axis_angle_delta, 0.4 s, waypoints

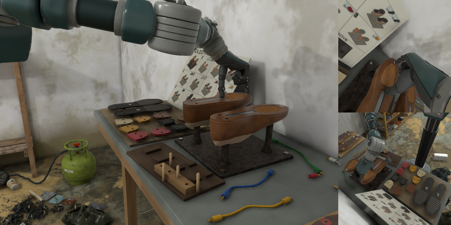R 689 -156 986, 1 -25 -97, 100 -4 2, 61, tips 15 -5 124, 15 98 125, 6 43 74, -10 41 65, -22 40 58. Base. Camera 51 -860 1226, 46 83 -32, 87 -49 0

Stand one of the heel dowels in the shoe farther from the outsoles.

position: 0.0 0.0 0.8; gripper: 6.0; thumb: -0.1 0.0 0.0; index: 0.0 -0.1 0.0; middle: 0.0 0.0 0.0; ring: 0.0 0.0 0.1; little: 0.1 0.0 0.1
base: 0.0 0.0 0.0
